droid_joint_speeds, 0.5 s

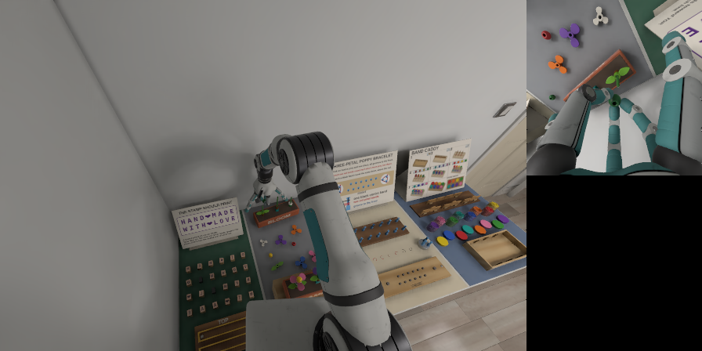R joints -14 55 83 0 42 -2, 654 143 172, -1 0 -100, 96 27 -1, 16, tips 0 -16 147, 97 -32 140, 10 13 147, -9 13 147, -98 -32 141. Torso joints 824. Base. Camera 24 184 1009, 69 -4 -73, -5 -100 0

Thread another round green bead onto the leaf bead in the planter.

[-0.01, 0.03, 0.00, -0.01, -0.03, 0.04, 0.99, 0.000, 0.000, 0.000, 0.000, 0.000, 0.000, 0.000, 0.000, 0.000, 0.000, 0.000, 0.000, 0.000, 0.000, 0.000, 0.000, 0.000, 0.000, 0.000]
